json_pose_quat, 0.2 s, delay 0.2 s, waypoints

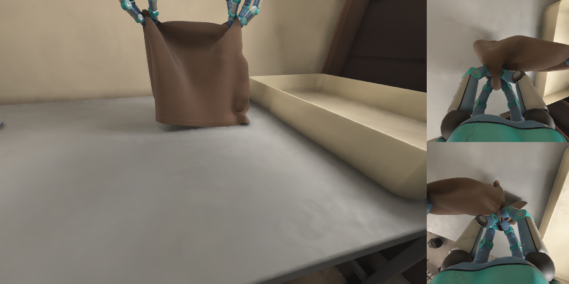R 636 -135 1044, 19 35 -92, -58 -72 -39, 3, tips 0 -3 123, 14 0 123, 0 14 123, -5 0 127. L 620 59 1042, 23 -30 -93, 68 -63 37, 6, tips 0 8 123, 13 0 123, 0 -12 123, -8 0 123. Base. Head -9 32. Camera 167 -13 992, 84 -13 -52, -15 -99 0
{"right": {"position": [0.636, -0.135, 1.044], "rotation": [0.199, -0.926, 0.319, -0.033], "gripper": 0.003, "thumb": [0.000, -0.003, 0.123], "index": [0.014, 0.000, 0.123], "middle": [0.000, 0.014, 0.123], "ring": [-0.005, 0.000, 0.127]}, "left": {"position": [0.620, 0.059, 1.042], "rotation": [0.186, 0.903, 0.385, 0.046], "gripper": 0.006, "thumb": [0.000, 0.008, 0.123], "index": [0.013, 0.000, 0.123], "middle": [0.000, -0.012, 0.123], "ring": [-0.008, 0.000, 0.123]}, "base": [0.000, 0.000, 0.000], "head": [-0.151, 0.551]}

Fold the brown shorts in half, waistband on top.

{"right": {"position": [0.652, -0.135, 1.071], "rotation": [0.208, -0.925, 0.312, -0.063], "gripper": 0.000, "thumb": [0.000, 0.023, 0.102], "index": [-0.021, 0.000, 0.096], "middle": [0.000, -0.020, 0.096], "ring": [0.038, 0.000, 0.090]}, "left": {"position": [0.637, 0.060, 1.070], "rotation": [0.199, 0.901, 0.379, 0.074], "gripper": 0.000, "thumb": [0.000, -0.004, 0.117], "index": [-0.003, 0.000, 0.114], "middle": [0.000, 0.006, 0.113], "ring": [0.010, 0.000, 0.113]}, "base": [0.000, 0.000, 0.001]}
